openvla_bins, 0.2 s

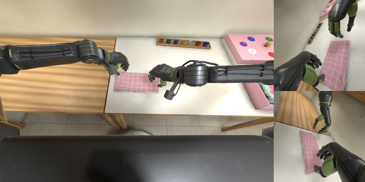R 95 -44 550, -3 34 94, -72 -66 21, 29, tips 15 25 124, 21 68 126, 4 68 125, -13 69 122, -28 71 109. L -80 -106 582, 1 43 90, -73 62 -29, 29, tips 15 -25 124, 21 -69 125, 4 -68 125, -13 -69 122, -28 -71 109. Base. Head 0 62. Camera 568, 0 -47 -88

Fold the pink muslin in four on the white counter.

125 126 129 128 122 106 77 128 128 128 128 128 128 128 128 128 128 128 128 128 128 128 133 119 132 124 137 149 77 128 128 128 128 128 128 128 128 128 128 128 128 128 128 128 128 128 128 128 128
